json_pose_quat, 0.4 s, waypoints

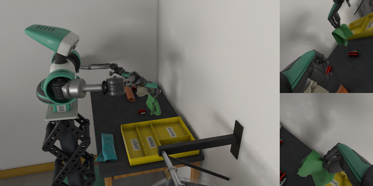R 589 15 197, 23 4 -97, 96 13 23, 1, tips 13 34 125, 22 49 125, 3 50 126, -13 48 122, -28 49 109. L 487 279 144, 31 -20 -93, -77 52 -37, 28, tips 15 -25 124, 21 -68 126, 4 -68 126, -12 -69 122, -27 -71 109. Base. Camera 205 -1562 1069, 16 87 -47, 98 -19 -3
{"right": {"position": [0.589, 0.015, 0.197], "rotation": [0.074, 0.652, 0.749, 0.093], "gripper": 0.001, "thumb": [0.013, 0.034, 0.125], "index": [0.022, 0.049, 0.125], "middle": [0.003, 0.050, 0.126], "ring": [-0.013, 0.048, 0.122], "little": [-0.028, 0.049, 0.109]}, "left": {"position": [0.487, 0.279, 0.144], "rotation": [0.092, -0.460, 0.867, -0.166], "gripper": 0.028, "thumb": [0.015, -0.025, 0.124], "index": [0.021, -0.068, 0.126], "middle": [0.004, -0.068, 0.126], "ring": [-0.012, -0.069, 0.122], "little": [-0.027, -0.071, 0.109]}, "base": [0.000, 0.000, 0.000]}

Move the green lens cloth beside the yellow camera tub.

{"right": {"position": [0.564, 0.014, 0.177], "rotation": [0.048, 0.661, 0.746, 0.061], "gripper": 0.000, "thumb": [0.017, 0.056, 0.117], "index": [0.020, 0.038, 0.121], "middle": [0.004, 0.043, 0.123], "ring": [-0.012, 0.047, 0.122]}, "left": {"position": [0.487, 0.279, 0.143], "gripper": 0.029, "middle": [0.004, -0.068, 0.125], "little": [-0.027, -0.070, 0.109]}}
